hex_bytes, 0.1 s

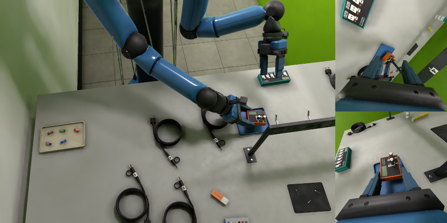R 323 939 497, 82 58 -3, -4 0 -100, 54. L 401 834 633, 10 75 -66, 49 -61 -62, 60. Base. Camera 991, 1 87 49, 100 -1 0

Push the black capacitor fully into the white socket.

7BE7F48358008008008668008008008008008005CB800800800
